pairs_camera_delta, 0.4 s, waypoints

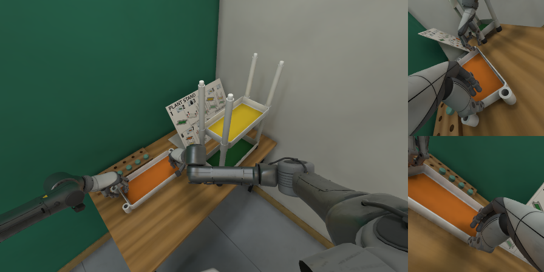R -128 154 844, -5 66 75, -70 -56 45, 20, tips 16 33 134, 26 69 135, 7 69 135, -11 44 72. L -364 245 754, 6 66 75, -71 55 -43, 20, tips 16 -32 134, 26 -69 135, 7 -68 135, -11 -43 71. Base. Head -15 45. Camera 774, 0 -70 -71

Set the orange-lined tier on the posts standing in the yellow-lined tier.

R: position x=+1 y=-2 z=+1 grip=+1 thumb thumb_x=+0 thumb_y=+0 thumb_z=+0 ring ring_x=+0 ring_y=+0 ring_z=+0 | L: position x=+1 y=-1 z=+0 grip=-1 thumb thumb_x=+0 thumb_y=+0 thumb_z=+0 middle middle_x=+0 middle_y=+1 middle_z=-1 ring ring_x=+0 ring_y=+0 ring_z=+0 | base forward=+0 left=+0 turn_left=+0.0
